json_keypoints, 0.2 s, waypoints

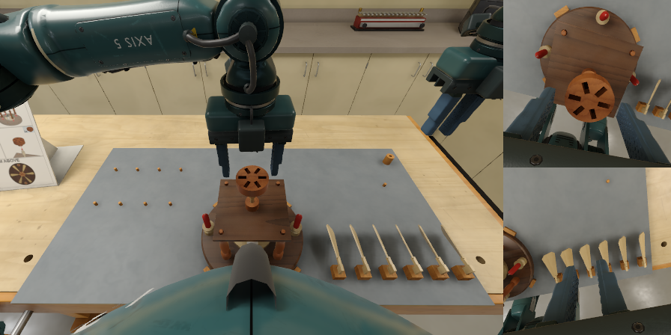R 413 -325 300, 0 0 -100, 0 -100 0, 22. L 353 2 260, 0 0 -100, 4 -100 0, 70. Base. Head 0 47. Camera 109 0 523, 68 0 -73, 0 -100 0
{"right": {"points": [412.6, -325.8, 419.9, 412.6, -304.3, 300.0, 412.5, -346.1, 299.8]}, "left": {"points": [353.1, 1.5, 379.9, 355.0, -42.9, 259.7, 351.0, 46.8, 260.1]}, "base": [0.0, 0.0, 0.000], "head": [-0.001, 0.821]}

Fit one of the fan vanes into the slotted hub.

{"right": {"points": [391.8, -305.5, 389.9, 392.7, -284.3, 269.9, 392.5, -326.1, 269.8]}, "left": {"points": [362.3, 31.5, 399.9, 365.5, -12.9, 279.8, 360.7, 76.8, 280.0]}, "base": [-0.6, -0.3, 0.000]}
